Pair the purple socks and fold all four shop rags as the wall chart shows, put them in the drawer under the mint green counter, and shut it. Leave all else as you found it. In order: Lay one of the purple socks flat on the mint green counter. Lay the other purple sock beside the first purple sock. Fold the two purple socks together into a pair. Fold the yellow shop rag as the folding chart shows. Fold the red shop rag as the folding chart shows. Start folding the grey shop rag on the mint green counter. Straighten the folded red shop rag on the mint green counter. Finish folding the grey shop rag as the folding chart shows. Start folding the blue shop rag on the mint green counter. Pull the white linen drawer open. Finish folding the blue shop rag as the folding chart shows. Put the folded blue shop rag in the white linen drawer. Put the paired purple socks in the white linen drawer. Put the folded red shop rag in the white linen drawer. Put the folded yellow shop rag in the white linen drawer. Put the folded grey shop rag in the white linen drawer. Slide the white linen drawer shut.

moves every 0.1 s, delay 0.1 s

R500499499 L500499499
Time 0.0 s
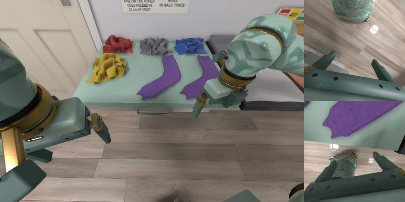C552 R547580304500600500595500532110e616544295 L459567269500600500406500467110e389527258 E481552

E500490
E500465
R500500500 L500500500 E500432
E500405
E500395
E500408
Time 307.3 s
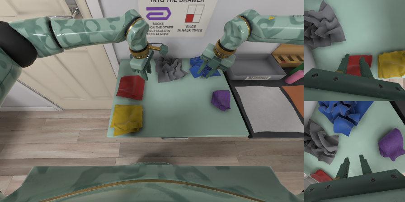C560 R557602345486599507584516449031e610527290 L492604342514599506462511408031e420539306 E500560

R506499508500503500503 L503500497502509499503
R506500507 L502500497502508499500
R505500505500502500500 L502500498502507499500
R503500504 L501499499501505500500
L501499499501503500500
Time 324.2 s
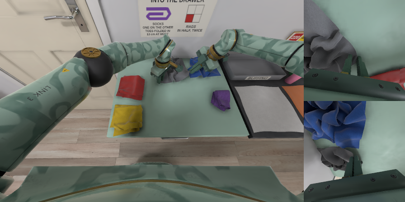C560 R550616364453588509532527409002e602547295 L508629355497600504434501424010e462552303 E500560

hold
hold
L499502499500500501497
hold
L499502499499500501504
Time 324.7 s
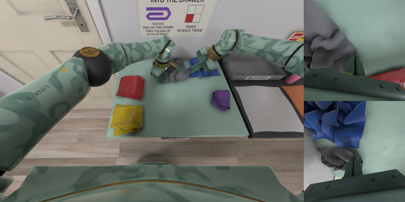C560 R550616364453588509532527409002e602547295 L508629355497600504434501425003e461552303 E500560

hold
L499502499500500500495
hold
hold
hold
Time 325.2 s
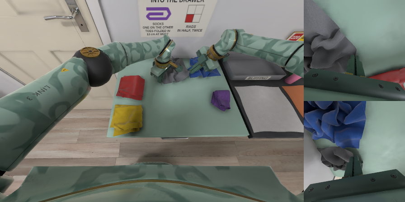C560 R550616364453588509532527409002e602547295 L508629355497600504434501425002e461552303 E500560

hold
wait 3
R500498499499502500500 L499499499500498498500
R500497498497504499500 L498495499500496496500
R500495496496506498500e500491502 L497490499500493493500
R499493495495507498500 L496486499499492491500
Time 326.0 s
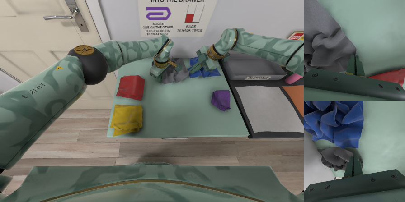C560 R550616363454589508529524407002e603546295 L507628354500600504437503422002e458552304 E500560

R500492494495507498500 L494485499499490491500
R501494494495507498500 L493485500499489491500
R501494494495507498500 L492486500498488491500e470502503
R501493494495507498500 L492486499497486491500
R501491493495507498500 L490485499497485491500
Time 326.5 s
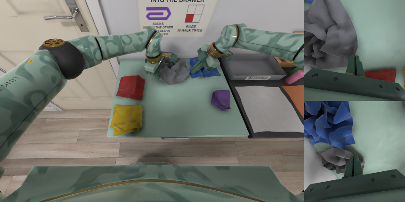C560 R550612360459591506518514403002e603542295 L504621354516599504455510411002e443550307 E500560

R502491492495506498500 L490483499497485491500
R502489492496506498500 L491480499496485492500
R501486492495506498500 L493477499495485493500
R502478492495506497500 L494470498494485494500
R502468492495505497500 L495461497493485494500
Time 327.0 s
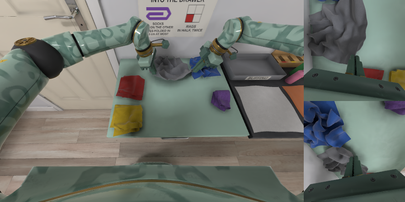C560 R551606357463593502507505400002e605538294 L500610354529596504483509402002e429549306 E500560

R502458491496504498500 L496453495493486495500
R502451490496503498500 L497449494494489497500
R502449489 L498448491496494499500
R501450488 L498449489
R501452487 L499453486
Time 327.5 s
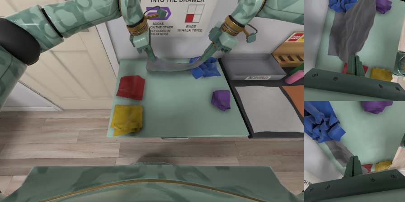C560 R553584352466594499502500400002e608526292 L498586351534594501502501400002e422539307 E500560

R501453486 L499455484
R501457483 L499459482
R501461481499501500500e507480486 L500461480499501500500e496487498
R501464479 L500465477e495484497
R501467476 L500468475
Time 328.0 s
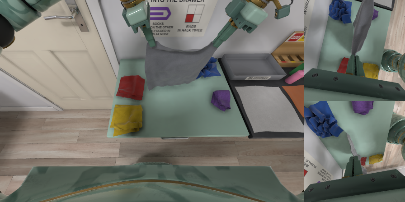C560 R553562343466594499501500400002e612515285 L498564343535594501502500400002e419527305 E500560

R501474474 L500475473
R501481471 L501483471
R502489465498499501500 L501491465498500501500
R502495458497499501500 L502496458497501501500
R503498452495499500500 L503498452495501500500
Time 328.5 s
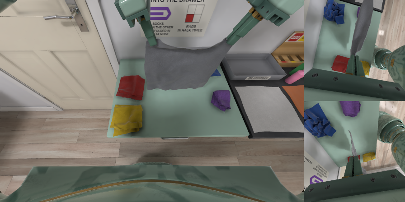C560 R554552328466594498502499400002e618511276 L499554327534594500502499400002e415521303 E500560

R503498451493499500500 L502499451493501500500
R502499459493499500500 L501500459493501500500
R501499471495499500500 L502500470495501500500
R501499484497499500500 L502500484497501500500
hold
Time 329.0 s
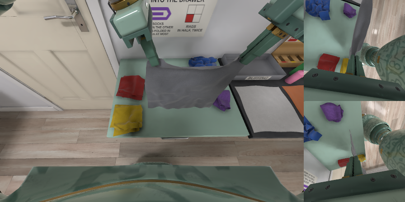C560 R556551308466594490503490401002e626514266 L500553307535593491500491400002e412522303 E500560

hold
R499500500
hold
hold
hold
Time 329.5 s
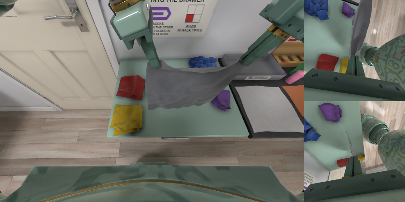C560 R556551307466594489503490401002e626514266 L500554307534593490499490401002e413522303 E500560

hold
hold
hold
hold
hold
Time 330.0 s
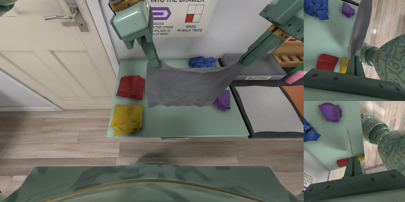C560 R556551307466594489503490401002e626514266 L500554307534593490499490401002e413522303 E500560

hold
hold
hold
hold
hold
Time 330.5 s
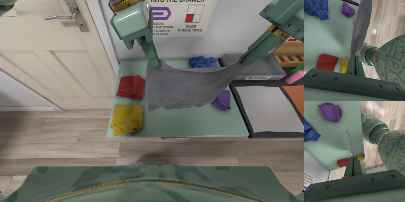C560 R556551307466594489503490401002e626514266 L500554307534593490499490401002e413522303 E500560

hold
hold
hold
hold
hold
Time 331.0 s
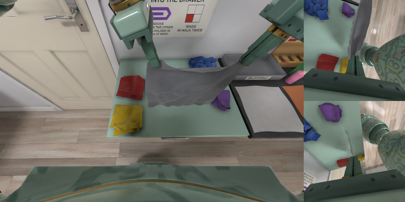C560 R556551307466594489503490401002e626514266 L500554307534593490499490401002e413522303 E500560

hold
hold
hold
hold
hold
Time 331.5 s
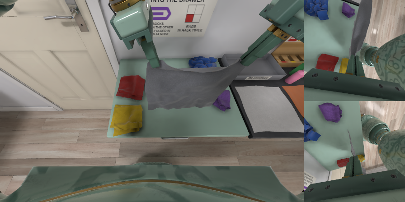C560 R556551307466594489503490401002e626514266 L500554307534593490499490401002e413522303 E500560

hold
hold
hold
hold
hold
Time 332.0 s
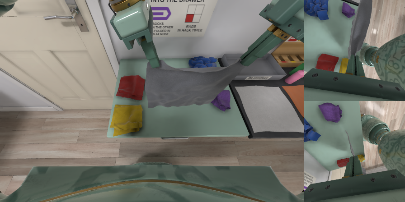C560 R556551307466594489503490401002e626514266 L500554307534593490499490401002e413522303 E500560

hold
hold
hold
hold
hold
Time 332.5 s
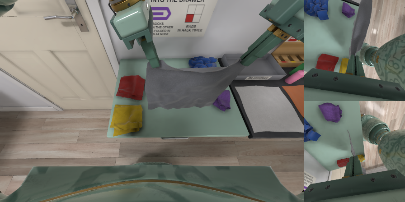C560 R556551307466594489503490401002e626514266 L500554307534593490499490401002e413522303 E500560

hold
hold
hold
hold
hold
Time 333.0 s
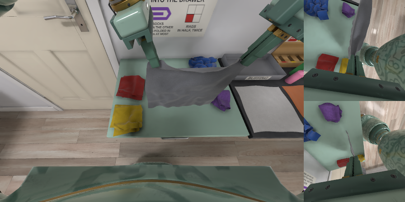C560 R556551307466594489503490401002e626514266 L500554307534593490499490401002e413522303 E500560

hold
hold
hold
hold
R502500486496500500500 L500500486496500500500
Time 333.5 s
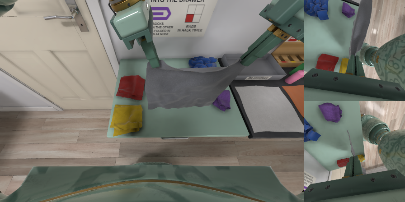C560 R556551307466594489503490401002e626514266 L500554307534593490499490401002e413522303 E500560

R504501471491499500500e505501490 L500501472491501500500
R505501459487498500500 L501502459487502500500
R505502453485497500500 L501503453485503500500
R504504454485497500500 L500505455485503500500
R503505459485497501500 L499506460486503500500e505524503
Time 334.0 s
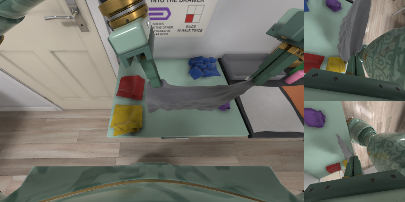C560 R558553290467590472506472404002e629517261 L501555290534590473497472404002e413527304 E500560

R502508462486498501500 L498508463486503500500
R501510465487498500500 L498510466487502500500
R501512472490498500500 L499512472490502500500
R501515480493498500500 L499515479493501500500
R501521487496499500500 L499521488496501500500
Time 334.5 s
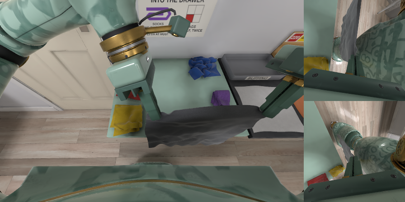C560 R559558273468582452510453412002e632522256 L501560273533582453493453412002e415539305 E500560

R501527492 L499527494
R500533495 L499533497
R500536497 L500536498
R500532498 L500532498
R501525499e501503500 L500525500501499500500
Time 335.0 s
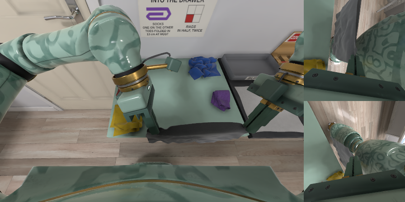C560 R559574270468580450510450414002e634528254 L501576270533581451492451413002e413549303 E500560

R501516505503500500500 L500516505503499500500
R500508513505501500500 L499509513505499500500
R500504523509502499500 L499504523508499500500
R500504530512502499500 L500503530511498500500
R500503533512502500500 L500503533513497501500
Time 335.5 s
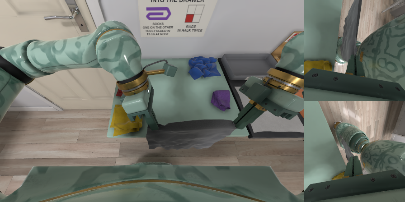C560 R559581277468585458509459409002e633528255 L500583276534584459494458409002e411551302 E500560

R500503534512502500500 L500502534513497501500
R500502532512502500500 L500501532512498500500
R499502529511502500500 L499502529511498500500
R499501528511502500500 L499502528510498500500
R500502529511502499500e497495507 L500501529510498500500
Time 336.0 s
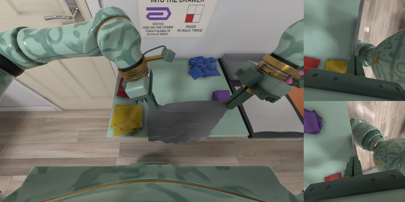C560 R559582294466591477506477403002e632527259 L500584293534591479498478402002e410544302 E500560

R500502529510502500500e497496506 L500501528510498500500
R500502528509502500500e497497507 L500502528509498500500
R500503527509501500500e496498508 L500503528509499500500
R500504525508501500500 L500503525507499500500
R500502516 L500502516505499500500
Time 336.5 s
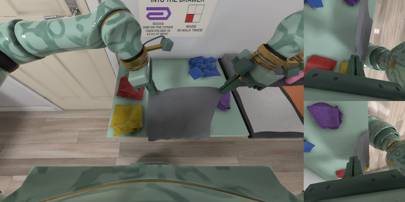C560 R558583308466594493503493400002e630525263 L500586308535594494500494400002e409541303 E500560

hold
hold
R500500499501500500500
hold
hold
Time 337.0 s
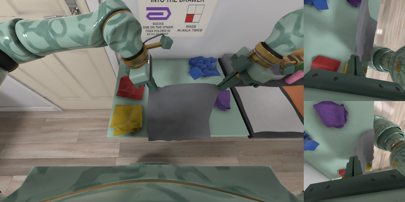C560 R558584311466594496502496400002e629525265 L500586311535594497501496400002e410541303 E500560

hold
R500499499
R500499500 L500500501
R500500506501500500500 L500500506501500500500
R500500514502501500500 L500500513502499500500
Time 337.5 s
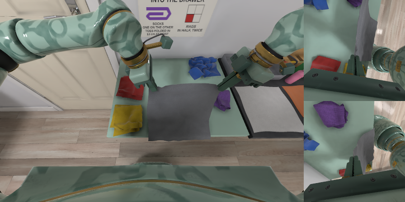C560 R558584312466594496502496400002e629525264 L500586311535594497501496400002e410541303 E500560

R500501521503501500500 L500500521503499500500
R499503525 L500502525503500500500
R500509527502500499500 L500508527502500500500
R500516525 L500515526
R500520520 L500519521
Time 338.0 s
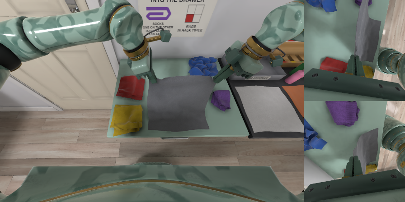C560 R558587323466594498502499400002e626525271 L500589323534594500501499400002e411541303 E500560

R500519515 L499519515
R500511508 L500511508
hold
hold
hold
